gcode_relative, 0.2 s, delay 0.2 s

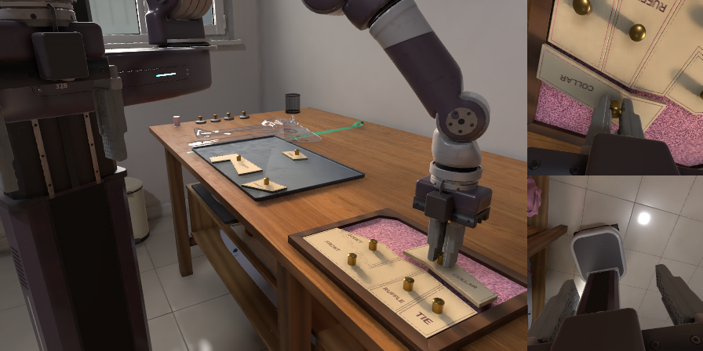R 304 -174 276, 0 0 -100, 0 -100 0, 94. L 560 262 46, 0 0 -100, -97 23 0, 14. Base. Camera 671 -324 380, -59 73 -34, 78 62 -3

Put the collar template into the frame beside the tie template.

T2 G91 G1 X0.3 Y2.0 Z-1.7 A-0.5 B0.1 C0.0 S0.0
